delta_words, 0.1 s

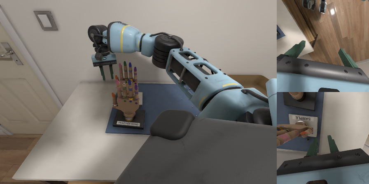R -163 330 516, 4 99 -13, -96 0 -29, 32. L -262 121 -102, 0 100 0, -61 0 -79, 110. Base. Head -52 40. Camera 488, 0 64 76, 100 0 0

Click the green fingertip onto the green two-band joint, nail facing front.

R right 35 down 30 away 28 tipnear 2 cw 16 L right 0 B500500500
